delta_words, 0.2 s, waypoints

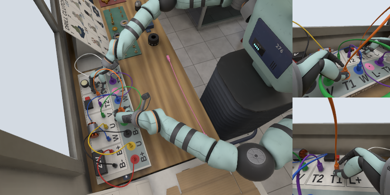R -231 692 382, 0 71 -70, -100 0 0, 11, tips 12 23 105, 13 56 105, 5 36 63. L -123 683 291, -24 71 67, 94 0 34, 11, tips 13 -23 105, 13 -56 106, 5 -36 62. Base. Camera 746, -3 89 45, 100 3 0

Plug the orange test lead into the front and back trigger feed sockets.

R right 1 up 17 away 15 tipaway 0 open 1t500500500i499501500m500500500 L right 4 up 14 near 11 open 1t500499500i500500500m500500500 B500500500
